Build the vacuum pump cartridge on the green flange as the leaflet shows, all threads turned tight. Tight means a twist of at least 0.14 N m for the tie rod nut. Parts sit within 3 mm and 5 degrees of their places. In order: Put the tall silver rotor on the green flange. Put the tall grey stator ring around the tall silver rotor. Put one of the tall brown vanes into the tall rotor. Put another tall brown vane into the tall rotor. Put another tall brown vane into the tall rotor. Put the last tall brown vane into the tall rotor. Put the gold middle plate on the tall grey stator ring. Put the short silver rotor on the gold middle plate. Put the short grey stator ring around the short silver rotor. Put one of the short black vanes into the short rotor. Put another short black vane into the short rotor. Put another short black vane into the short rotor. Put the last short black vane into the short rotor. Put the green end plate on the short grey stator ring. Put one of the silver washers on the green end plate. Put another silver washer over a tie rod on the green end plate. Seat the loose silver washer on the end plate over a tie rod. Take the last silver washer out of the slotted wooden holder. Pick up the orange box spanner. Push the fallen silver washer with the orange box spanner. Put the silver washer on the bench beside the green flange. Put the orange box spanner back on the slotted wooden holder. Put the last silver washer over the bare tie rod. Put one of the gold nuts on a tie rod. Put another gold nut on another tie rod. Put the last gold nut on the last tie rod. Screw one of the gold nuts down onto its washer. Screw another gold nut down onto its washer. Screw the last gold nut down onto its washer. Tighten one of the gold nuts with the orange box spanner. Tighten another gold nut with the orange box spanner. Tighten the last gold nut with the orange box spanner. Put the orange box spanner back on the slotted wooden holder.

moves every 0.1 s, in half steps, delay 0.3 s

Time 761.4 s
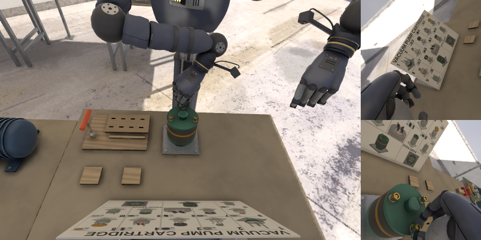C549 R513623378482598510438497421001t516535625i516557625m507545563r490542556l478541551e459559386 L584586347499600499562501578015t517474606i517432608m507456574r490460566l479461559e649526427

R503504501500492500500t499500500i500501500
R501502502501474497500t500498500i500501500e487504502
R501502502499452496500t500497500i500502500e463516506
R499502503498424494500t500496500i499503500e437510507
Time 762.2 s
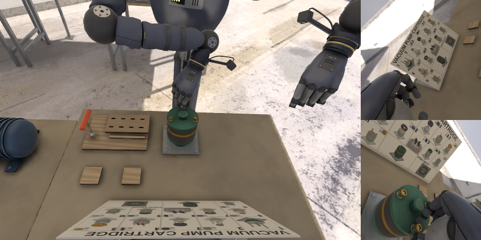C549 R513623379482598501480497402008t516531625i515561625m507545563r490542556l478541551e447558387 L584586347499600500562501578015t517474606i517432608m507456574r490460566l479461559e649526427

R496498501504396492500i500501500m499500506r500498507l500499504
R498500501505402494500t500501500m499500503e438426523
R497500499507410496500m500498505r500499504l501500502
R499498498507414496500m500498504e529390497
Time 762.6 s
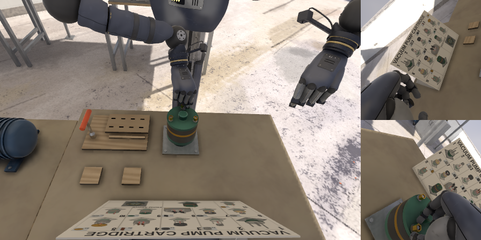C549 R513623379493599490567498426009t515530625i515563625m507544567r490541561l478540555e426543390 L584586347499600499562501578015t517474606i517432608m507456574r490460566l479461559e649525427

R502498496507416496500r500500502l500500502
R501496494508418497500m500500502l500500502
R500496493506414498500m500501502e620422491
R501496494507402500500e591478489
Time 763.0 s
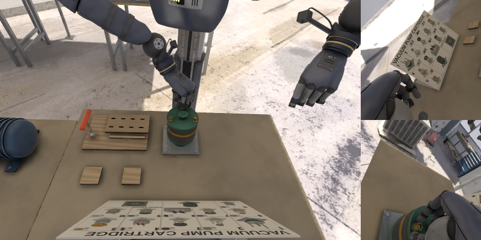C549 R513624379500600491597497476007t516531625i515563625m506542572r490540565l479540557e431521390 L583585347499600499562501578015t517474606i517432608m507456574r490460566l479461559e649525427

R497500499508394504500l500500501e556524483
R494502499506402505500t499500499e534548482
R496502498506426505500e522548485
R500500500503460505500
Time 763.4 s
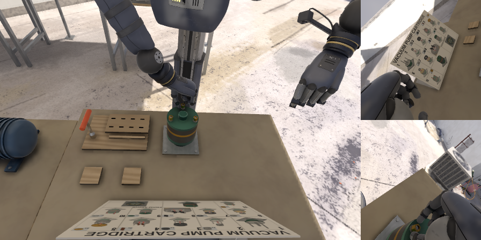C549 R513623379505600498589496545008t516530625i515563625m506543574r490540566l478540559e451514387 L584586347499600499562501578015t517474606i517432608m507456574r490460566l479461559e649525427

R501498502501488502500
hold
hold
R500500500500502500500t500504500i500495500e488504501
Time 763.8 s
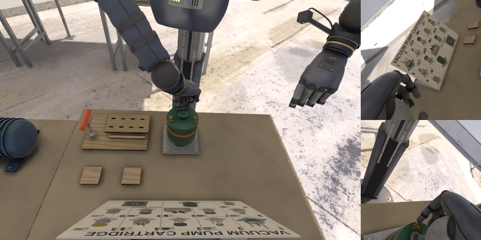C549 R512623379501600503560497580008t515530624i515563625m506543574r490540566l478540559e454520385 L584586346499600500562501578015t517474606i517432608m507456574r490460566l479461559e649525427

R500500500500504500500e483508500
R500500500500506500500i500495500e483508500
R500500500500508500500t500503501i500499500e481508501
R500500500500524500500t500503501e468508502
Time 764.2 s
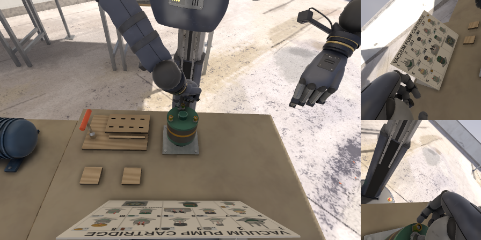C549 R512623379501600503562497579004t515533624i515560626m506543574r490540566l478540559e452521385 L584586346499600500562501578015t517474606i517432608m507456574r490460566l479461559e649525427

R497500499500546500500t500499500i500497499e447504507
R498500501499576498500t501506498i502491498l501500499
R500500500499602498500t502512495i503485495m500500497r500500497l501500498
R500498500500614500500t502517494i503482493l501500497
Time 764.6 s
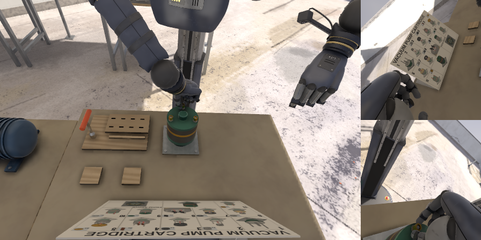C549 R513623379502600502576497565003t515534625i515560626m506543574r490540566l478540559e445522386 L584586347499600499562501578015t517474606i517432608m507456574r490460566l479461559e649525427

R500500500500616500500m500500497r500500497
R502498499499614498500t502517494i502483493m500500497r500500497l500500498
R502498499499610498500t503517494m500500497r500500497l500500498e492514498
R500500500498612501500t503518494i503484494m500500497r500500497l500500498
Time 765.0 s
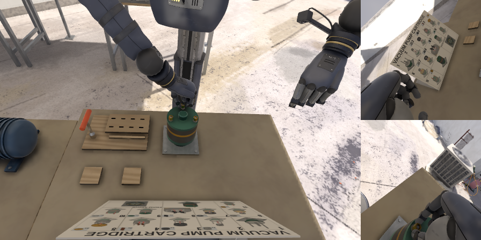C549 R513623379503600500599497489001t514534624i516557625m506543571r490540563l479540557e437516389 L584586347499600500562501578015t517474606i517432608m507456574r490460566l479461559e649525427

R500500500499614503500i502485495m500500497r500500497l501501498
R500500500501612502500e548556477
R503500501501610502500i503484494m500500497r500501498l500501498e555568477
R504500499498608501500e538620484 Le501502502
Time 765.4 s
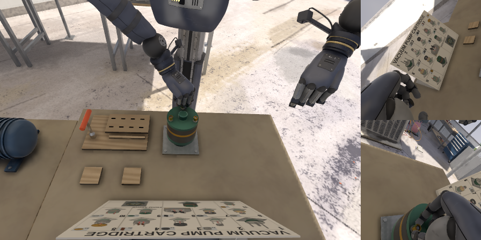C549 R513623378503600498566496425001t515534624i516557625m507543568r490540560l479540554e438522387 L583586347499600499562501578015t517474606i517432608m507456574r490460566l479461559e649525427

R503500501498608501500e522670500
R503500501500602500500t505518494m500501498r500501499l500501498e525682519
R501500502501588502500e536648529
R501500502501558502500
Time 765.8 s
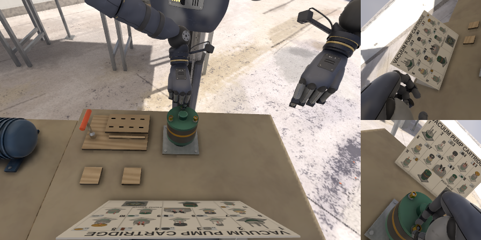C549 R513623378501600496478497402001t513534624i517556626m507544565r490540558l479541552e445547385 L584586347499600499562501578015t517474606i517432608m507456574r490460566l479461559e649526427

R504500502499524503500t504519493i502485494r499501499
hold
hold
R501500502502498499500t504516494i502485494r500501500
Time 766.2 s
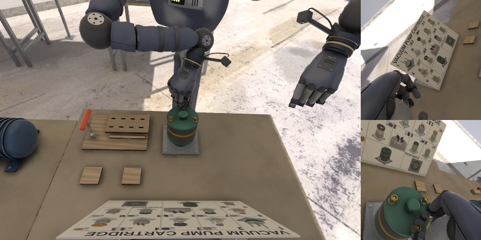C549 R513623379498600497438497422001t515534624i517557626m507545563r490541557l478542551e451567389 L584586347499600500562501578015t517474606i517432608m507456574r490460566l479461559e649526427

R503500501502492499500t502507498i501493498
R502500499500476500500t499499500i501500500r500499500
R500500500500456500500t499498500i500501500r500499500
R500500500500428500500t499497500i500502500
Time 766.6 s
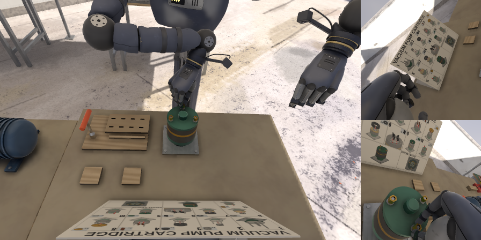C549 R513623379498600498439497421001t516535624i516558626m507545563r490542556l478542551e450567389 L584586347499600499562501578015t517474606i517432608m507456574r490460566l479461559e649526427

R500500500502404499500t500496500i500503500
R497500499502394499500i500503499
R496498501499392498500t500499500i499503499m500500501l500500501
R497498502499392498500m500498504r500498503l500499501e416430523
